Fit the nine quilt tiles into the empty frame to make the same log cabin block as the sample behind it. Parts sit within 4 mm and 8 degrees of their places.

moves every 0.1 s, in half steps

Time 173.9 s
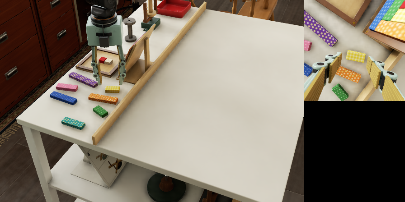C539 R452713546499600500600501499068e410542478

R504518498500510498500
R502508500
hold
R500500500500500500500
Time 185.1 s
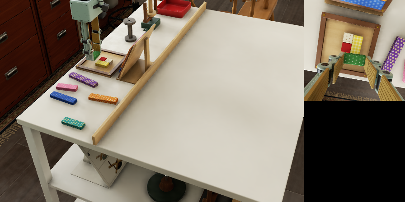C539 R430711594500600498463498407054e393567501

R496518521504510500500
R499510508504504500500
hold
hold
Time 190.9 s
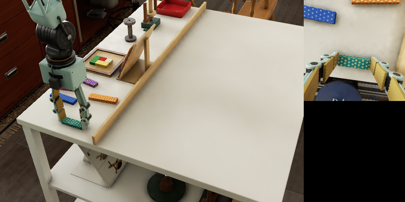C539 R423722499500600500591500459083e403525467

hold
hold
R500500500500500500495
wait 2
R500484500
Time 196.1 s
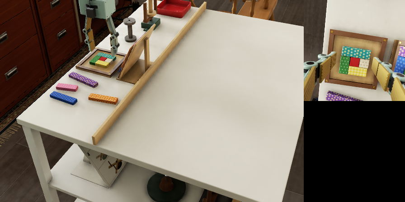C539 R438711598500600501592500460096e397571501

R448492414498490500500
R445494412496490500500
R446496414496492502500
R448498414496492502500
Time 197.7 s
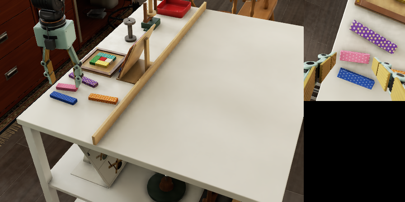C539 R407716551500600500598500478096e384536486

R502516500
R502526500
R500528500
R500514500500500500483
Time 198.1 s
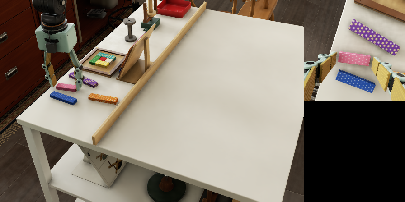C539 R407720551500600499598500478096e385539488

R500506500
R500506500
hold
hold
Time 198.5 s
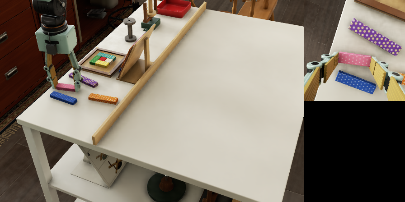C539 R407721550500600499598500478083e385539488

hold
hold
R500500500500500500495
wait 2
R500484500
R502466502500498500500
R504450504500488500500
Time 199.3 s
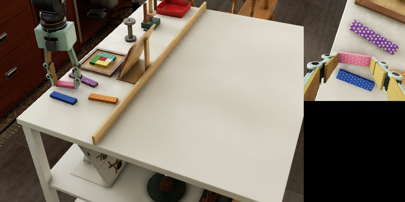C539 R407717551500600500598500479082e384537486

R511448511500478500500
R525458523498470500500
R540474536498466500500
R548490545500462500500
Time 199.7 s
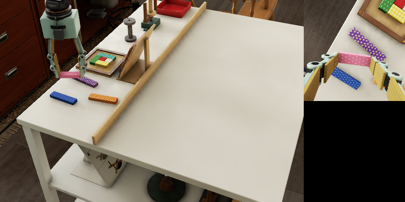C539 R413709556500600499600500502082e385535484

R548494545502462500500
R548496545502462498500
R550498544502460498500
R550500544502460498500
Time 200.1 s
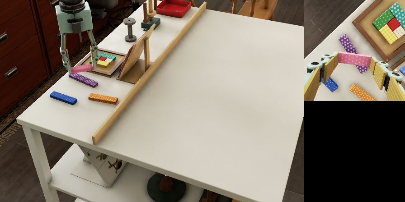C539 R424708565500600498595501531082e391541487

R550500544502462500500
R548502545502462500500
R548502545504462498500
R547500543504462498500
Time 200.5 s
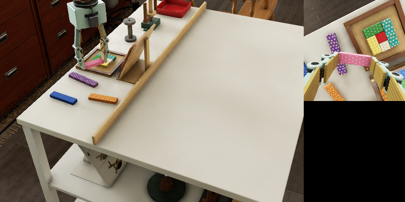C539 R434708574499600498583501556082e396550490

R550502544504462498500
R550504544502462500500
R548506545502462500500
R547508543502462498500
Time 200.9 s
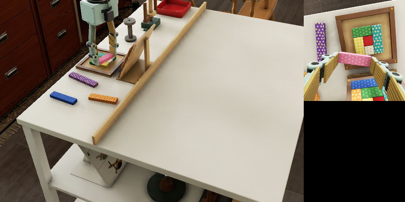C539 R444709583499600498564502577082e401560494

R547512543504462498500
R538518536504468498500
R527522527504474498500
R516520516504482498500
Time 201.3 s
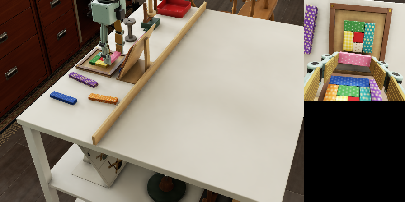C539 R452712590500600499545501589082e406571497

R509514507502488498500
R502506502
hold
hold
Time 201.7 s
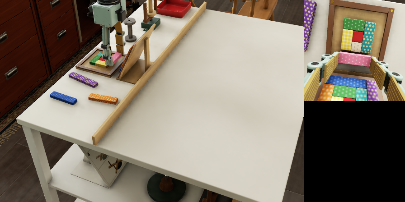C539 R452714590501600499542500591082e406572498

R500500500
hold
R500508500
R498514500
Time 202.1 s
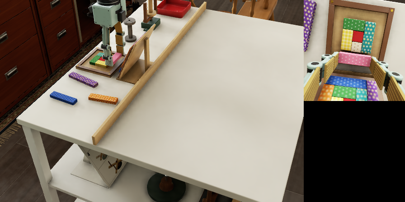C539 R452715590501600499542500591082e406573498

R498516502
R498514502
R498510500
R496508500
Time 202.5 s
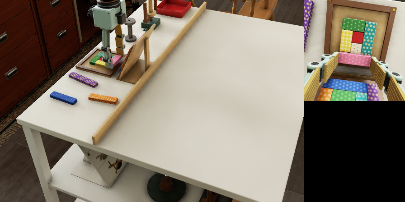C539 R452717590501600499542501591082e406575499

R498506500
R500510500
R500512500
R500508500500500500510
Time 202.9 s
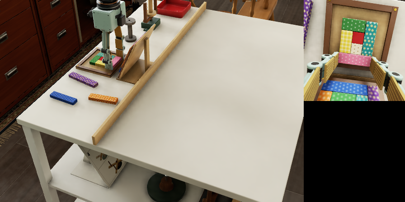C539 R452719590501600499542500591082e406576499

R500502500502500500509
hold
R500500500
hold
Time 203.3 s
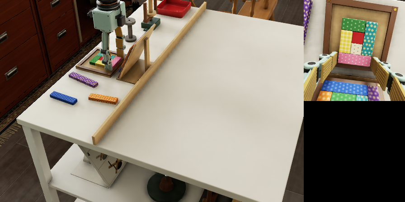C539 R452719590501600500542500591092e406575499

hold
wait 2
R500486500
R498470498500502500532
R493454491500510500500
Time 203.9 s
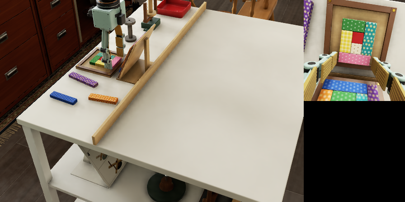C539 R451717590501600500542500591092e406573498

R486454480500520500500
R476466467500528500500
R469484455498534502500
R466496450498536502500
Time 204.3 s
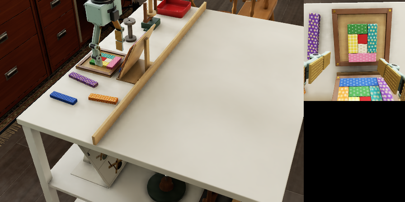C539 R447710584501600501559499581124e403561494

R466498448498536502500
R467498445498536500500
R471500445496538500500
R479500442496538502500
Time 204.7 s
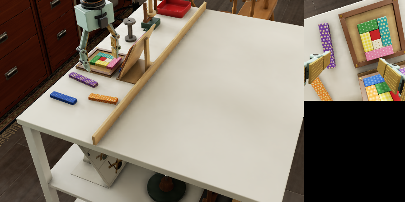C539 R440710573501600501578498562124e399551489

R487498439498536502500
R495498438498536502500
R499500438498536502500
R507500439496536502500
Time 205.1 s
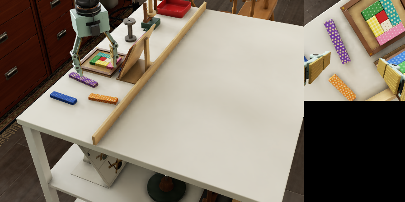C539 R438710560501600501592499539124e400542484

R511500438496536502500
R515500440498536500500
R517500440498536500500
R517502442498536500500
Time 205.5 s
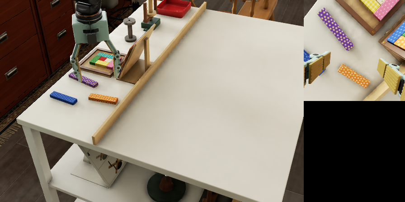C539 R440710547501600501599499513124e402537478

R517506442498538502500
R518514444498538500500
R518522446498536500500
R511528460496530500500
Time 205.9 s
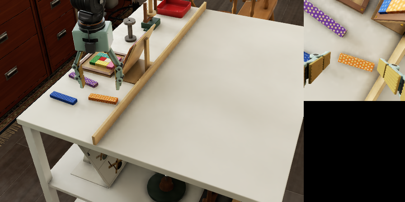C539 R444712536500600501599500486124e406534473

R509530473498524500500
R503526488498516500500
R501516492498510500500
R502506498
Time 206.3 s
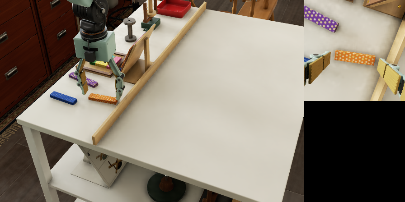C539 R445717532500600500596500472124e409536474

hold
hold
hold
R500510500
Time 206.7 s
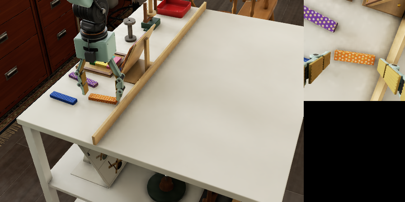C539 R445718532500600500596500472124e409537474

R500520500
R500522502
R500514500500500500483
R500506500
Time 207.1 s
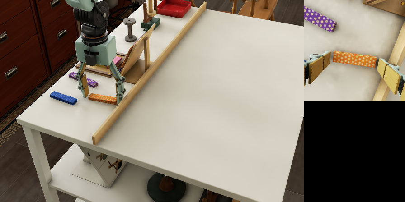C539 R445722532500600499596500472124e410539476

R500504500
hold
hold
hold
hold
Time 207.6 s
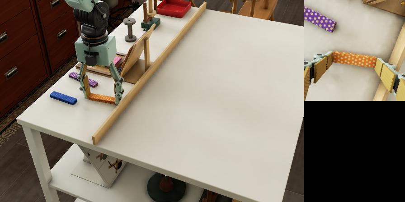C539 R445722532500600500596500472111e410539476

R500500500500500500494
hold
hold
R500486500
R498470500
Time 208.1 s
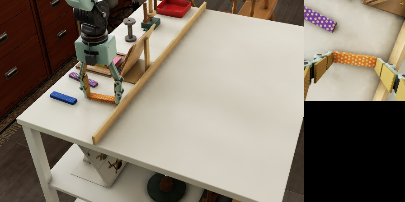C539 R445720532500600500596500472110e410539475

R497450506500502500500
R496444521500504500500
R490452552498506500500
R481472579498506500500
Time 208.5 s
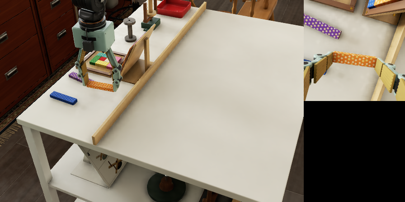C539 R443710539500600500595500469110e406534473

R479490597498508500500
R477496599502508500500
R479500599504508500500
R477504599504508500500
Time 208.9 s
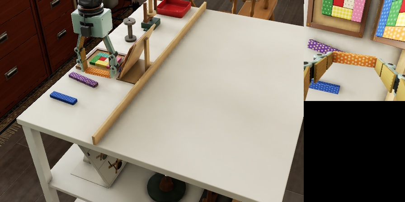C539 R439709559500600498593500464110e401542483

R479506599504508500500
R479510595504506500500
R481518581504506500500
R485524564
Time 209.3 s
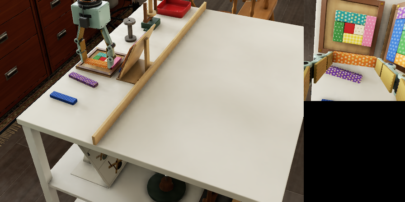C539 R435711577500600497591499459110e398554492

R491524539504504500500
R496520519
R501512506
hold
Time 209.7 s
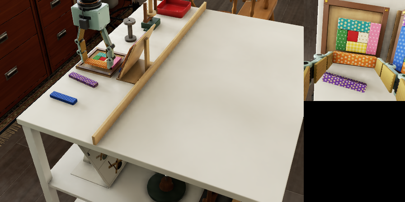C539 R435714582500600499591500458110e397559496

hold
hold
R500506500
R500512500500498500500
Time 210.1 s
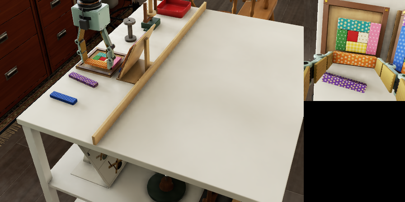C539 R435715581500600499591500458110e397559495

R500516500
R500512500
R502508502
R502508504
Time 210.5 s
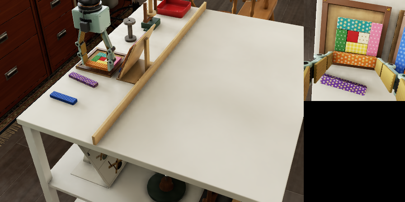C539 R435717582500600499591500459110e398561496

R502508504
R500510502
R500508500
R500508500502500500510
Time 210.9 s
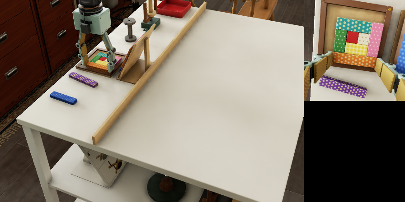C539 R435719582500600499591500459110e398563497

R500504500500500500509
hold
hold
hold
hold
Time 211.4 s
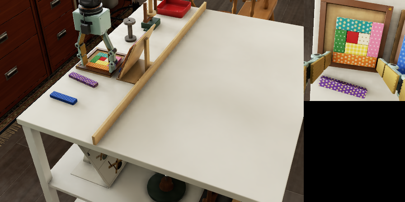C539 R435720582500600499591500459120e398563497

hold
R500484500
R498470496502500500504
R490458481
R479462462500502500500
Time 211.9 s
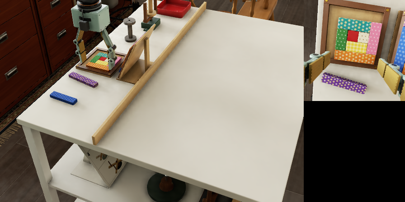C539 R434715581500600500591500459124e397558495

R464474438
R452486417498502500500
R447494408498502500500
R447496408498504500500
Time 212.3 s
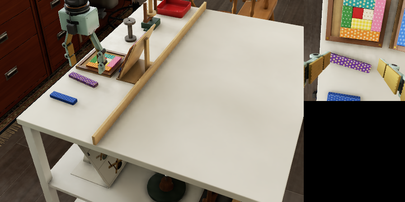C539 R425711565501600501590500457124e392543487

R447500408
R447502410496502502500
R447506410494502503500
R449510411
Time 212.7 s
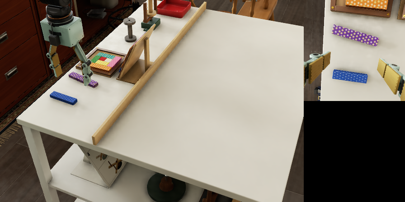C539 R414711546501600502589500455124e387531481

R459520426496502502500
R469530443496502502500
R482530466
R490522483
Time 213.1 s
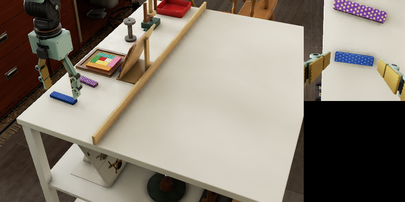C539 R407716534501600501589500454124e385529479

R497510494
hold
hold
hold
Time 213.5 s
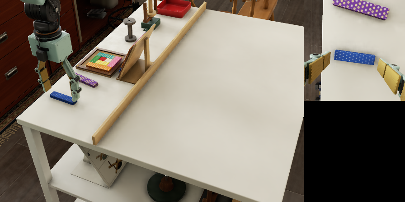C539 R406718533500600500589500454124e385530480

R500512500
R500522500
R500524500
R500514500500500500483
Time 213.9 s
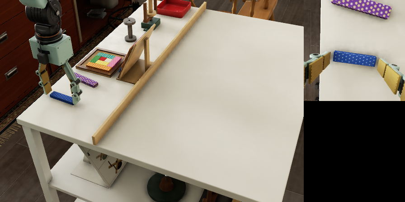C539 R406721533500600500589500454124e386532482

hold
R500502502
R500502500
hold
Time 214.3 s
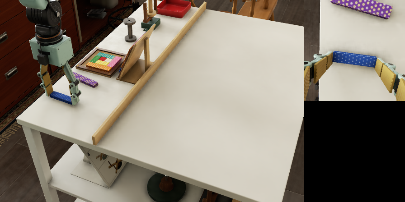C539 R406722534500600500589500454111e386533482

R500502500500500500494
hold
hold
hold
R500486500
